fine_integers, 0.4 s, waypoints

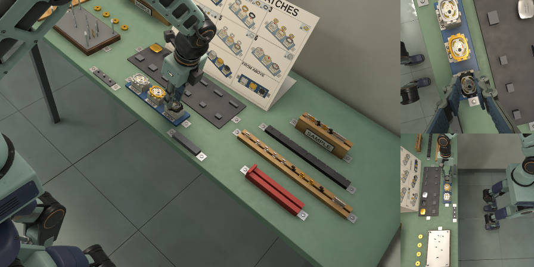R 515 -66 887, 4 22 -98, 100 1 5, 25. Base. Camera -3 -536 1616, 51 36 -78, 67 -73 11
51498,-6610,88700,-21100,-21417,-2798,2548,0,0,0

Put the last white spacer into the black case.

51508,-6655,88672,-21099,-21421,-2790,4048,-15,-3,0
